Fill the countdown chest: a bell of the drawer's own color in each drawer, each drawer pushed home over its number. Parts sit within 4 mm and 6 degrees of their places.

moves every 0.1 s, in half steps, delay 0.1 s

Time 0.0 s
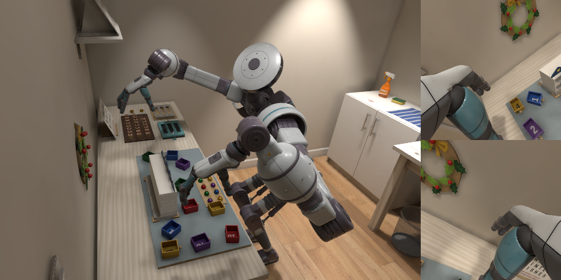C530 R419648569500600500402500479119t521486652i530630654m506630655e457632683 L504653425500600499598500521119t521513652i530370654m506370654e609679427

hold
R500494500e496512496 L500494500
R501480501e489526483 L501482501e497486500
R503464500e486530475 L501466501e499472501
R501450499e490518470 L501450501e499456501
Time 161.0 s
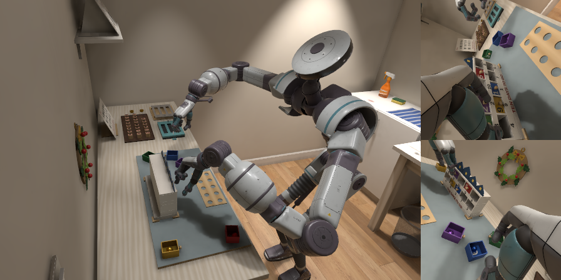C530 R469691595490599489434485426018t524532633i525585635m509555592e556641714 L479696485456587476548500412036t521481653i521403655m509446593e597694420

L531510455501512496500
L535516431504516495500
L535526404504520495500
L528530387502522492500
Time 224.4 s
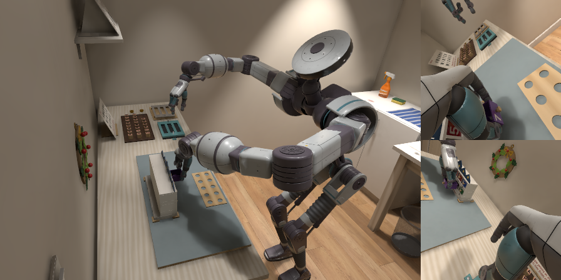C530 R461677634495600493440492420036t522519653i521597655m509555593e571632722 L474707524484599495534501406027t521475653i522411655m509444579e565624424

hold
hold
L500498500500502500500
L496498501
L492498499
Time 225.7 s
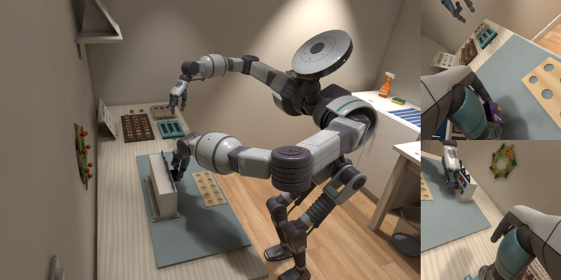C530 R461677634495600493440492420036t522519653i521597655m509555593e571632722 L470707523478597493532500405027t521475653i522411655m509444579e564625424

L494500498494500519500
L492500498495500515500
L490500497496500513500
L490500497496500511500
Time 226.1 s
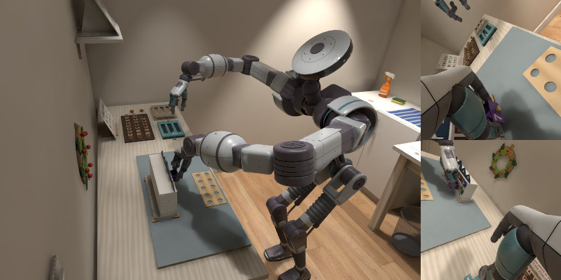C530 R461677634495600493440492420036t522519653i521597655m509555593e571632722 L469707522465593488533500405027t522475653i522411655m509444579e565620424

L490498497498500508500
L490498497498500506500
L490500497
L490500497
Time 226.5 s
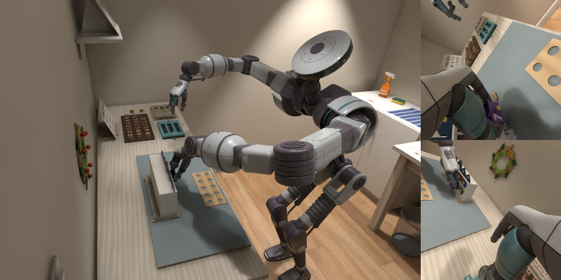C530 R461677634495600493440492420036t522519653i521597655m509555593e571632722 L466707522460591486533500405027t523475653i522411655m509444579e565620424

L489498496
L490498497
hold
hold
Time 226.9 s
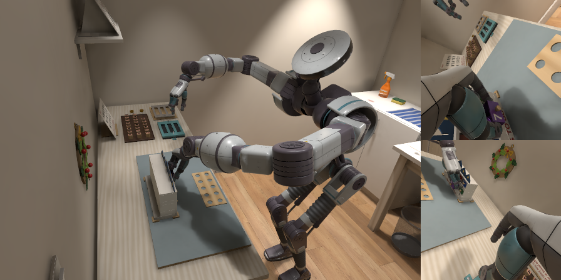C530 R461677634495600493440492420036t522519653i521597655m509555593e571632722 L464707521460591486533500405027t523475653i522411655m509444579e565621425

hold
L498500499t500492499i501508499
Lt500499500i500501500
Lt500501500i500499500
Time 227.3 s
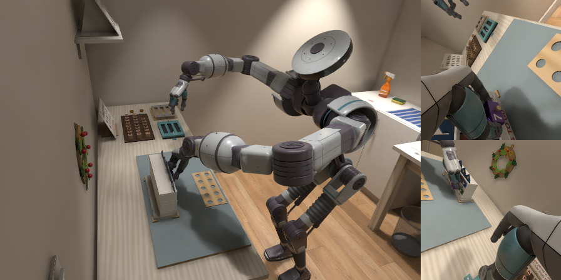C530 R461677634495600493440492420036t522519653i521597655m509555593e571632722 L464708521460590486533500405028t522475653i522411655m509444579e565621425

hold
Lt500501500i500499500
hold
L508500502t500504500i499496500
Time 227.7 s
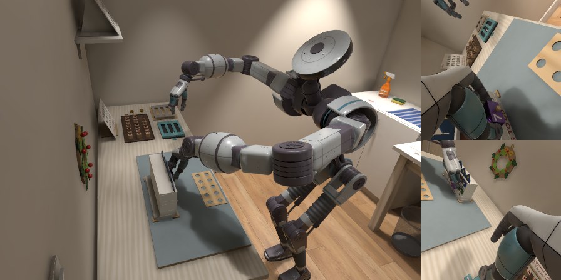C530 R461677634495600493440492420036t522519653i521597655m509555593e571632722 L464707521460590486533500405030t522477654i522409655m509444579e565621425

L519500506t500506500i500494500m500501506
L532500506500498500500t500504500m500502509e512494489
L539500504499496502500t499501500m500502509e514492488
L540502498499494504500m500500507
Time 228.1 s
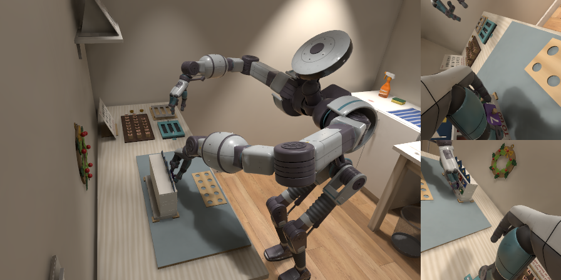C530 R461677634495600493440492420036t522519653i521597655m509555593e571633722 L468707522460590486534500406037t522482654i522403655m509446586e566620424

L538502493498492506500i499500500m500499505
L535508482498486506500i500501500m500499504
L527504475498484508500
L519504473498484508500
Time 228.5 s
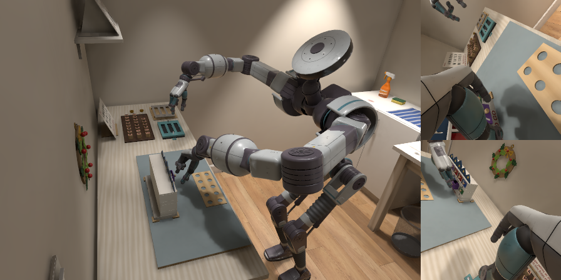C530 R461677634495600493440491420036t522519653i521597655m509555593e571632722 L475708519457588482540501409037t521481654i521403655m509446592e570623419

L511502478496488507500
L497502484497492503500
L484502491
L470500490e488490511
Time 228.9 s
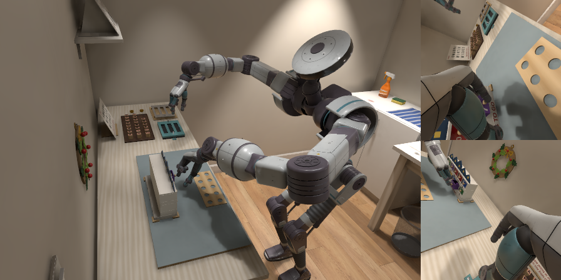C530 R461677634495600493440491421036t522519653i521597655m509555593e571632722 L477708515455586477547501412037t521481654i522403655m509445593e575627415

L466500489e489488509
L468498490e488490511
L477502493e491494508
L485496495
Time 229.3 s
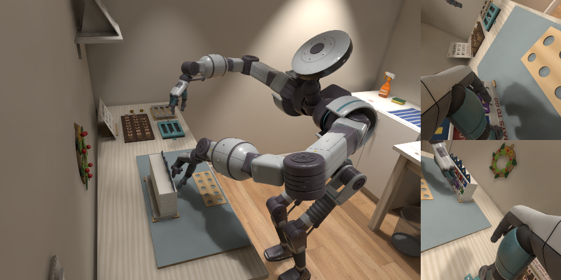C530 R461677634495600493440492421036t522519653i521597655m509555593e571633722 L470708513456587477547500412037t521481654i522403655m509445593e572626417

hold
hold
hold
Li499499500
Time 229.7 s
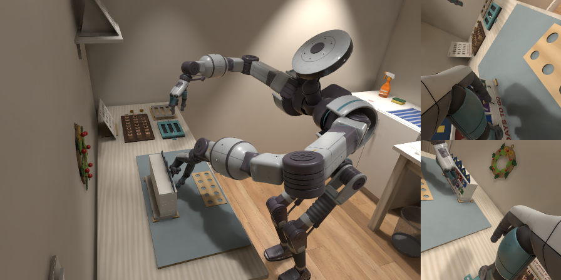C530 R461677634495600493440492420036t522519653i521597655m509555593e571632722 L469708513456587477547500412036t521481654i522404655m509445593e572625418

L505498497500498500500
L514496490503496499500
L528492471506490496500
L544486447509484492500
L556480423512476489500e576494447
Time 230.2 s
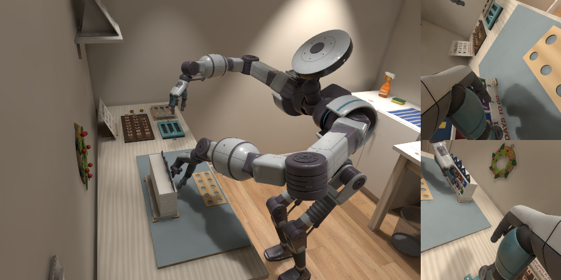C530 R461677634495600493440491421036t522519653i521597655m509555593e571632722 L472708511457587477550501413037t521481654i521403655m509445593e575625415

L564476405514470488500e598490437
L570474394517468487500e611492437
L570474388519466487500e620494440
L570480388521466488500e625500445
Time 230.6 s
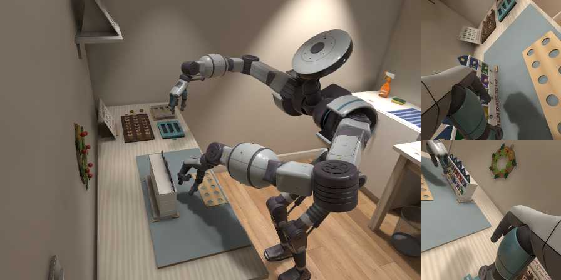C530 R461677634495600493440491420036t522519653i521597655m509555593e571632722 L484703493468592478565505424037t521481654i521403655m509445593e593624404

L568472387520464490500e629502453
L570476386522466490500e632508461
L568476385521464492500e637510466
L568476385521464494500e636510474
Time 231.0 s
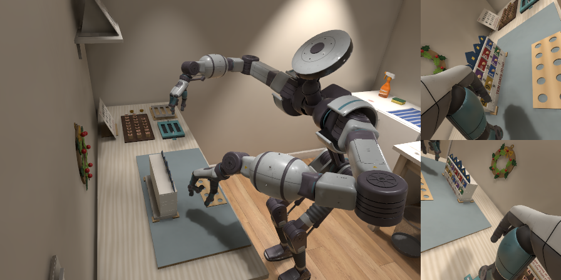C530 R461677634495600493440491421036t522519653i521597655m509555593e571632722 L499699471479597486582509443037t521481654i521403655m509445593e619625394

L570476388523464495500e638516483
L565476395522468497500e631520492
L560480406520470498500e612516498
L547486427513476498500
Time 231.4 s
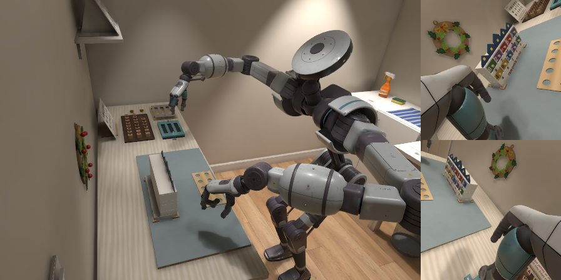C530 R461677634495600493440491420036t522519653i521597655m509555593e571632722 L513694449484599497593514466037t521481654i521403655m509445593e647628390

L530490451509484499500
L515494473504492499500
hold
hold
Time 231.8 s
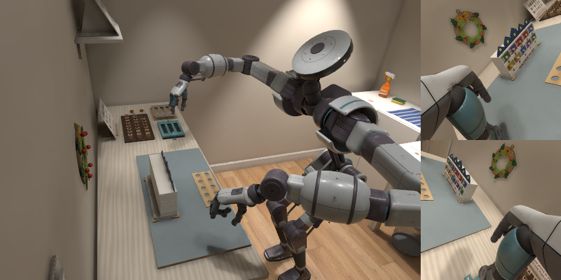C530 R461677634495600493440491420036t522519653i521597655m509555593e571632722 L520691438484599503596516479037t521481654i521403655m509445593e660630391

hold
hold
hold
hold
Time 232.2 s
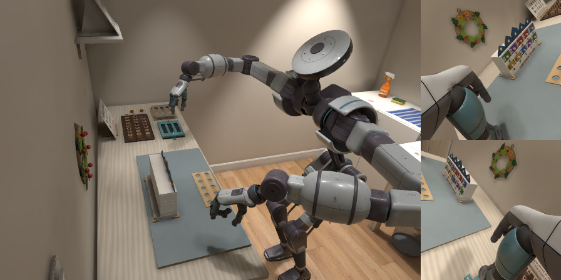C530 R461677634495600493440492420036t522519653i521597655m509555593e571632722 L521692438485599503597516479037t521481654i521403655m509445593e660630391

hold
hold
hold
hold
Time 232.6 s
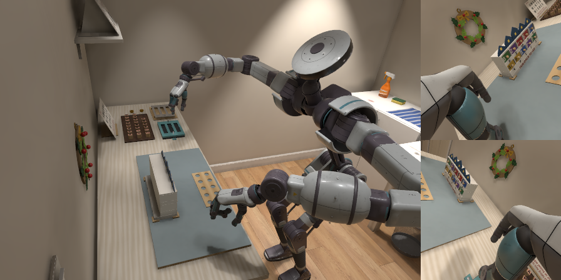C530 R461677634495600493440492420036t522519653i521597655m509555593e571632722 L521692438485599503597516479037t521481654i521403655m509445593e660630391

hold
hold
hold
hold
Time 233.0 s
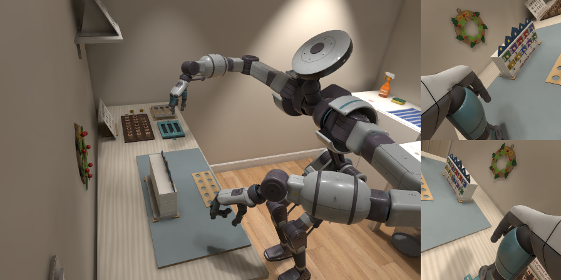C530 R461677634495600493440492420036t522519653i521597655m509555593e571632722 L521692438485599503597516479037t521481654i521403655m509445593e660630391

done
